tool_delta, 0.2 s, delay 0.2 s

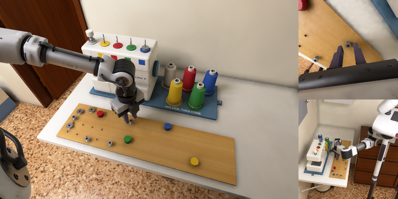R -80 543 373, -1 100 0, 76 1 65, 27. Base. Camera 588, -1 76 65, 100 1 0

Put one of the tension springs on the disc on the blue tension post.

R500501520500500500497 B500500500
